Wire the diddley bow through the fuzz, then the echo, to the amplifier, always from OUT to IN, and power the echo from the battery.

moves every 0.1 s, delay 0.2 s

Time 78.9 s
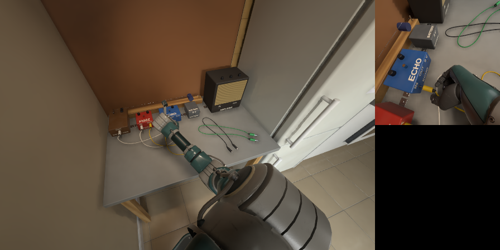C547 R471660394449572548586542529010t515530624i516565625m506544574r490540566l479539559e528628302 E454547

Rt500503500
Rt500503500i500495500
Rt500503500i501495500
Rt500504500i501495500
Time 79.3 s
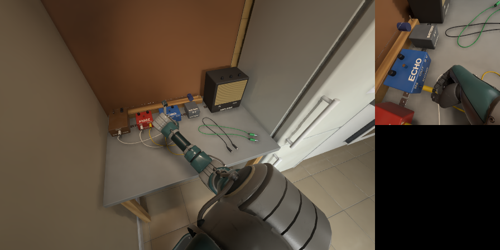C547 R471660394449572548586542529002t515534624i516559625m506544574r490540566l479539559e528628302 E454547

Rt500504500i500498500
Rt500505500i500500499
Rt500506500
R500500499t500506500
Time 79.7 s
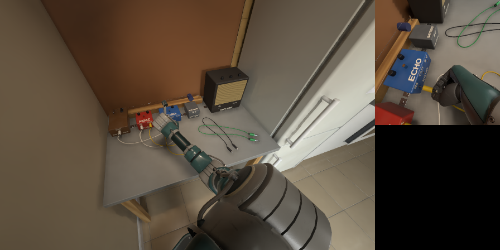C547 R471660394449572548586542529000t515536625i516556626m506544574r490540566l479539559e528628302 E454547

Rt501508499
Rt501508497i501494498
Rt503519492i503482493m500500498r500500498l500500498
Rt504529486i505472487m500500497r500500497
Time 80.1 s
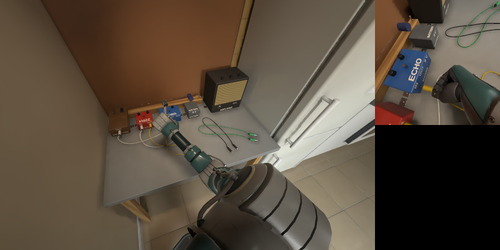C547 R471659394449572548586542529000t514540626i516558626m506544574r490540566l479539559e528628303 E454547

Rt505532484i506470485m500500497l501500497
Rm500500497r500500497
Rt504527487i504478489m500500497r500500497l501501497
Rt503522491i503484493m500500497r500500497
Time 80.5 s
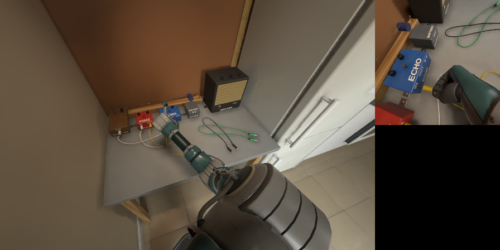C547 R471659394449572548586542529000t515542624i517552624m506544571r490540563l479539557e528628303 E454547

R499501500t502516494i502489495m500500497r500500497l500500498
Rt502511497i501494498r499501499l499501499
Rt502508497i501496498m500499500l500500501
R499501500m500500502r500501502
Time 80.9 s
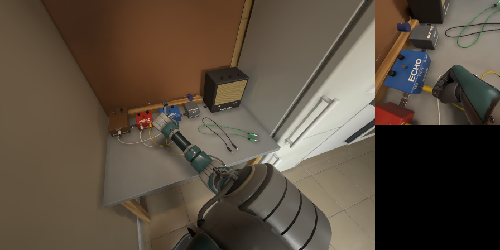C547 R471659395449571548586542529000t514542625i517552624m506544568r491540560l479540554e528628303 E454547

R498500502
R497499503
R496499505
R495499507m500499501r500500501l500500501
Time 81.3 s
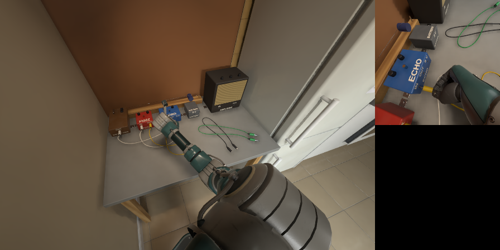C547 R471659395449572548586542528000t514541624i517553624m506544569r490541561l479540555e528627303 E454547

R494499508
R495499507e497495507
R494500509e497495508
R493500511
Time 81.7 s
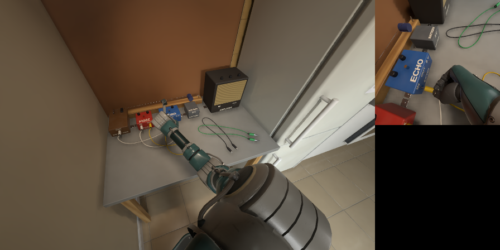C547 R470659397450572547586542528000t514543624i516555625m506543570r490541562l479540556e526627305 E454547

R492501511
R493502510
R493502509
hold
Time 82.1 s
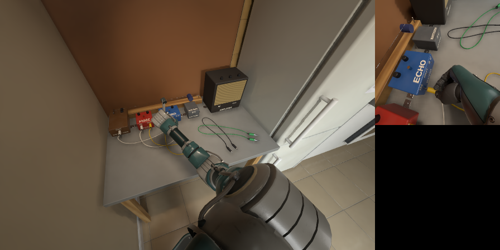C547 R469658399449572548586542528000t506544622i516556625m506543570r490541562l479540556e525626307 E454547

hold
hold
R493504509
R493504511
hold
